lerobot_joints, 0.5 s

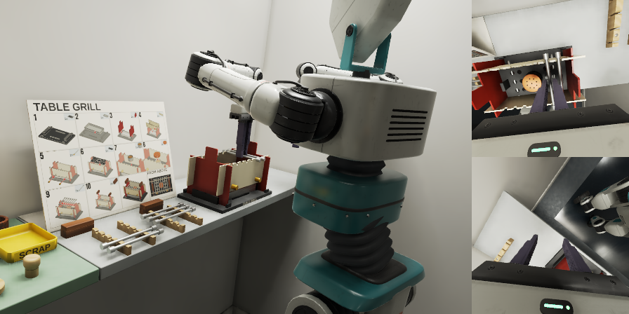R joints 114 51 -101 106 106 -94 9, 437 -239 183, 0 -1 -100, -71 70 -1, 66. L joints 102 7 -95 76 103 -90 -95, 477 -17 143, 0 0 -100, 27 -96 0, 14. Torso joints 391. Base. Camera -436 818 397, 73 -65 -21, -64 -76 12
{"right_j1.pos": 113.7, "right_j2.pos": 50.6, "right_j3.pos": -100.5, "right_j4.pos": 105.6, "right_j5.pos": 106.1, "right_j6.pos": -93.8, "right_j7.pos": 8.5, "right_grip.pos": 51, "left_j1.pos": 102.3, "left_j2.pos": 6.6, "left_j3.pos": -94.9, "left_j4.pos": 76.4, "left_j5.pos": 102.8, "left_j6.pos": -89.5, "left_j7.pos": -95.0, "left_grip.pos": 11, "t1.pos": 390.9, "forward.pos": 0.0, "left.pos": 0.0, "turn_left.pos": 0.0}

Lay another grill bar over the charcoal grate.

{"right_j1.pos": 113.7, "right_j2.pos": 50.6, "right_j3.pos": -100.5, "right_j4.pos": 105.6, "right_j5.pos": 106.1, "right_j6.pos": -93.8, "right_j7.pos": 8.6, "right_grip.pos": 51, "left_j1.pos": 106.9, "left_j2.pos": 10.6, "left_j3.pos": -94.1, "left_j4.pos": 80.0, "left_j5.pos": 106.7, "left_j6.pos": -91.9, "left_j7.pos": -88.1, "left_grip.pos": 11, "t1.pos": 391.0, "forward.pos": -0.1, "left.pos": -0.1, "turn_left.pos": 0.0}
